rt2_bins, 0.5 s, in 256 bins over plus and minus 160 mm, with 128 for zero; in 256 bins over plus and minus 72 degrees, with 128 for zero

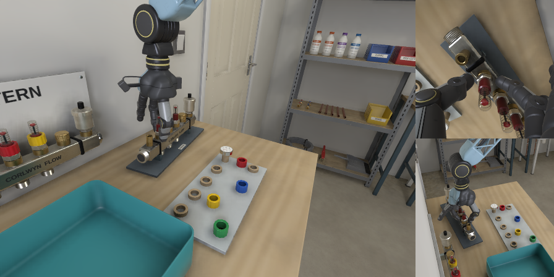R 835 -22 95, 1 0 -100, 91 -41 1, 35, tips 0 -30 176, 30 109 169, 0 29 178, -30 108 170. Camera 383 385 378, 50 -74 -45, -80 -59 7

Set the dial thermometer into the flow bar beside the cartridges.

0 127 127 138 128 128 128 190 128 130 128 128 133 124 128 128 128 128 135 122
